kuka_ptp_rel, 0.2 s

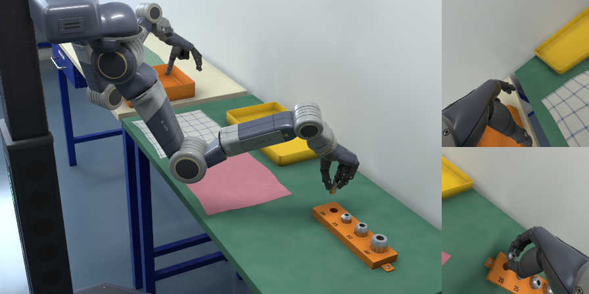R joints 32 36 2 76 19 -80 -32, 557 -433 91, 0 0 -100, 100 0 0, 12, tips 15 31 124, 25 58 126, 6 58 125, -10 43 56, -22 42 51. L joints 27 23 0 109 16 -98 -20, 470 332 146, 0 0 -100, -100 0 0, 96, tips 15 12 123, 23 -106 124, 6 -106 125, -10 -40 67, -21 -39 60. Torso joints 653. Base. Camera -265 -1406 858, 40 78 -48, 89 -45 2

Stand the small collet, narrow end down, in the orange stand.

R: PTP_REL {A1 1.65, A2 -0.27, A3 0.73, A4 -3.16, A5 1.00, A6 2.44, A7 -3.33}
R: GRIP(0.6)
R: SET_thumb({thumb_x 0.8, thumb_y 3.3, thumb_z -1.4})
R: SET_index({index_x -0.8, index_y -1.9, index_z -0.6})
R: SET_middle({middle_x 0.3, middle_y -1.6, middle_z -0.3})
